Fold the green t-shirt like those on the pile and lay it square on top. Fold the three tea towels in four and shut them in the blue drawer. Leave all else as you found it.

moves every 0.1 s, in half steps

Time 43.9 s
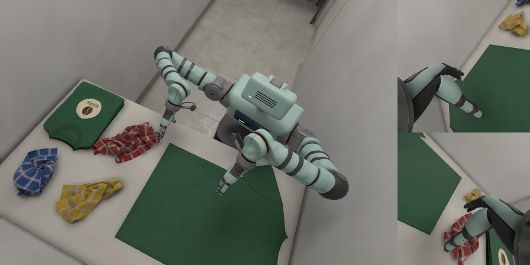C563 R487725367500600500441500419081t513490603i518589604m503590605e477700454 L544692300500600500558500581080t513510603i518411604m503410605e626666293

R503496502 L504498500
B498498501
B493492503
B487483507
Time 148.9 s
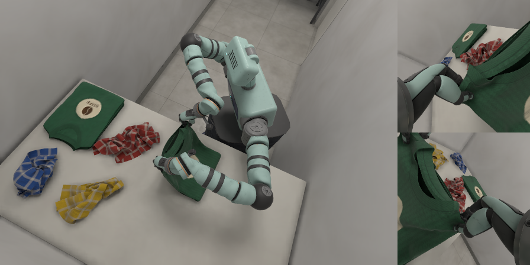C563 R507721371500600500400500507001t514524604i518538604m504537605e509667441 L485721320500600500593500462001t512476604i518462604m503463605e574690287

R503432511500490500500 L524430502500490500500
R501432514500488500500 L526430508500488500500
R502432517500488500500 L528432512500488500500
R502434520500490500500 L530434515500488500500
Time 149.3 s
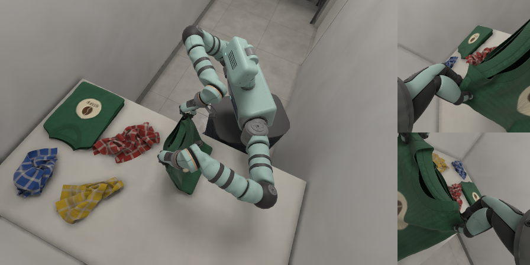C563 R507706374500600500400500499001t514524604i518538604m504537605e511661446 L491706321500600500595500470001t512476604i518462604m503463605e577688288

R499436522499490502500e497490526 L529434517500488500500
R497436526500488500500 L530436520498490499500
R495438529500488500500 L531436522498490499500
R494438531500490500500 L533436523500488500500
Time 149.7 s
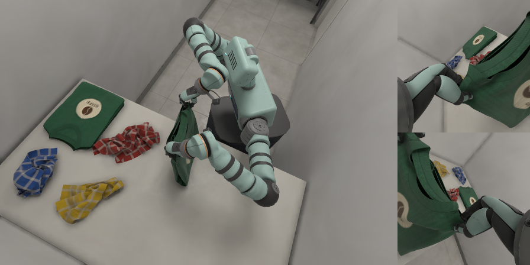C563 R506692379500600500401500490001t514524604i518538604m504537605e511658453 L497692325500600500598500478001t512476604i518463604m503463605e576684289

R494440531500490500500 L532440525500490500500e495478509
R495452525500492500500 L525454521500492500500
R494470518500496500500 L517468514
R497486510500498500500 L509484508
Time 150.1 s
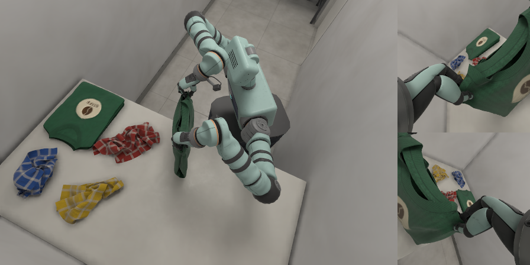C563 R505683384500600500401500484001t515524604i518538604m504537605e512655459 L502683329499600500599501485001t512476604i518463604m503463605e576680291

hold
L502496501
L502496501500498500500
L502496504
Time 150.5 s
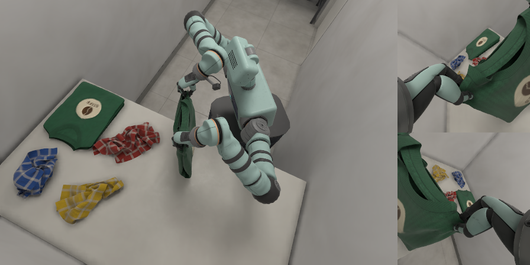C563 R504682384500600500401500484001t515524604i518538604m504537605e512655459 L502682328500600500599500485001t512476604i518463604m503463605e576680291

R502496504
hold
hold
hold
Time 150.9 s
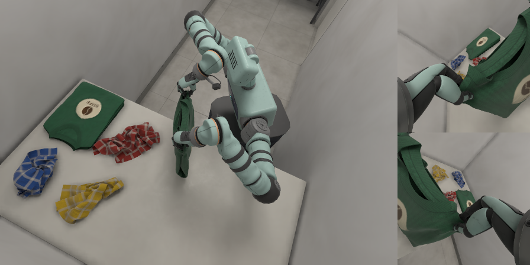C563 R504682384500600500401500484001t515524604i518538604m504537605e512655459 L503682329500600500599500485001t512476604i518463604m503463605e576680291

hold
hold
hold
hold
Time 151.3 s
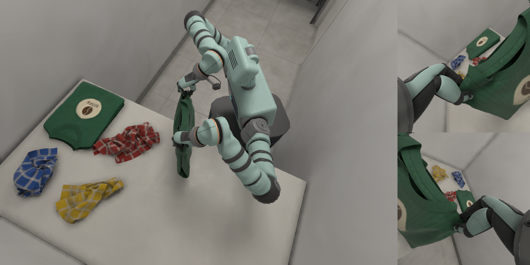C563 R504682384500600500401500484001t515524604i518538604m504537605e512655459 L503682329500600500599500485001t512476604i518463604m503463605e576680291

hold
hold
hold
hold
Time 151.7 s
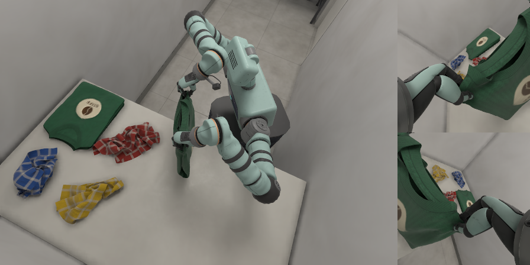C563 R504682384500600500401500484001t515524604i518538604m504537605e512655459 L503682329500600500599500485001t512476604i518463604m503463605e576680291

hold
hold
hold
R494492518500496500500 L503492518500496500500
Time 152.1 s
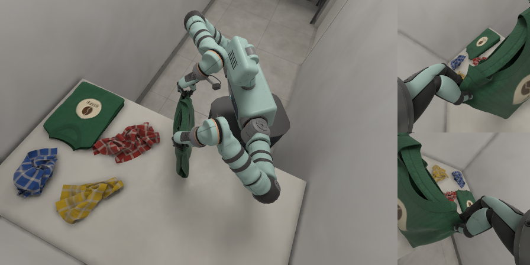C563 R504682384500600500401500483001t515524604i518538604m504537605e512655459 L503682329500600501599500486001t512476604i518463604m503462605e576680291

R485488533500492500500e477518528 L508488535500490500500
R477486547500488500500 L508484551498486499500
R471484555500486500500 L507482560498484499500
R469482558500486500500 L510482563500482500500
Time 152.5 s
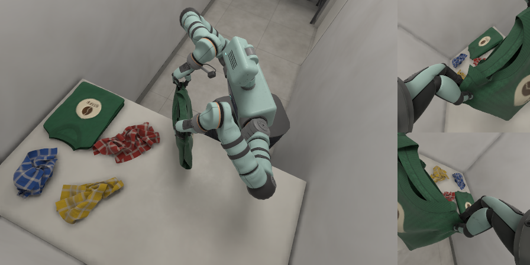C563 R498680394500600500403500474001t515524604i518538604m504537605e507659468 L504680340500600500600500497001t512476604i518463604m503462605e571677294

R470484556500486500500 L510484563500482500500
R472484556500484500500 L508484562500482500500
R470486556500484500500e475536548 L507484564502482501500
R469488558500486500500e477538544 L506486566502482501500
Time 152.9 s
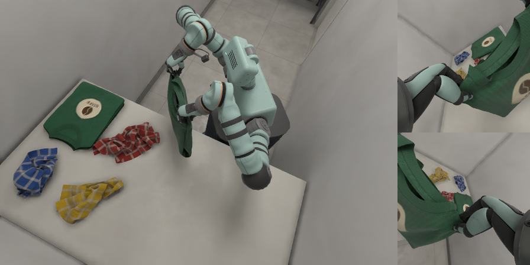C563 R491677406500600500407500463001t515524604i518538604m504537604e503664480 L505677353500600500599500511001t512476604i518463604m503462605e565669299

R469490558500486500500 L505490567500482500500
R470492556500484500500 L505492567500482500500
R470492556502486501500 L503492566500482500500
R471494555502488501500 L502494564500484500500
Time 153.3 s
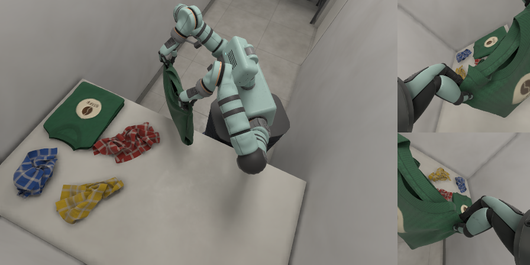C563 R484676419500600500412500453001t515524604i518538604m504537604e500671491 L506676368500600500597500524001t511476604i518463604m503462605e559660309

R472496553500488500500e489538535 L501496565500486500500
R472498553500490500500e490538533 L501498565500488500500
R470498552500492500500 L500498564502488501500
R471496550500490500500 L500496564502488501500
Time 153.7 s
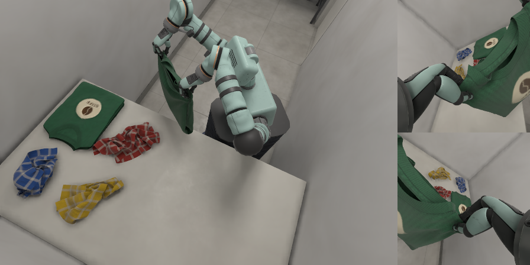C563 R477676431500600500416500446001t516524604i518538604m504536604e499678499 L505676382500600500594500534001t511476604i518463604m503462605e555651321

R473496551502490501500 L500496564500488500500e476478562
R474496549502490501500 L497498565500488500500e470484564
R472498548500490500500 L495498564502488501500e474486566
R472496548500490500500 L494496563502488501500e482484568
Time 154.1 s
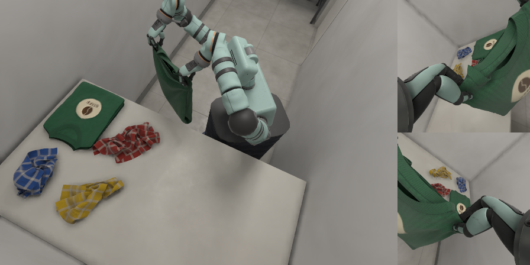C563 R470676442500600500420500440001t516524604i518538604m504536604e499684505 L504676397500600500590500543001t511476604i518463604m503462605e551647336

R473496547502490501500 L495496561500488500500e485484570
R476496546502492501500 L495496561500488500500e487488571
R477496544500492500500 L495498561502488501500
R475498543500490500500 L492498562501488503500
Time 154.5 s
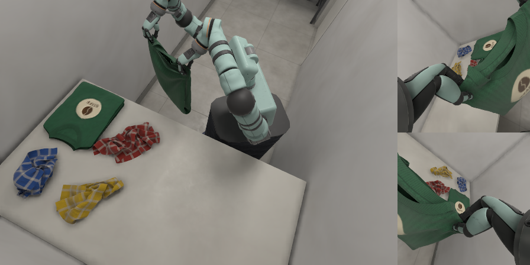C563 R464676452500600500425500434001t516524604i518538604m504536604e500688510 L502676411500600500586500551001t511476604i518463604m503462605e549643352

R475498539502490501500 L491496559501490503500
R483496529502494501500 L493498544502492501500
R490496517500496500500 L498498527500494500500
R497494505 L501496510
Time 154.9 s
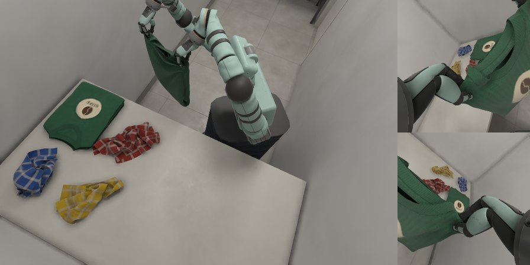C563 R460676459500600500428500431001t516524604i518539604m504536604e500690512 L500676420500600500583500556001t511476604i518463604m503462605e549643365

R503494499 L503496499
R504496498502500501500 L505496496502500501500
L504496498
hold
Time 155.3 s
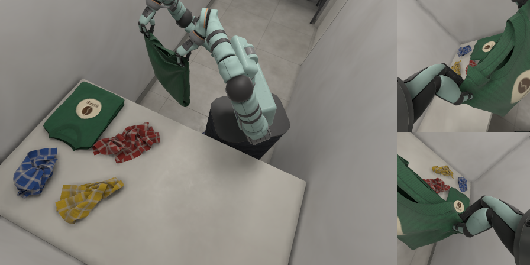C563 R460676459500600500428500430001t516524604i518539604m504536604e500690512 L500676420500600500583500556001t511476604i518463604m503462605e549643365

hold
R505494496 L504498498
R506494494 L504498493
hold
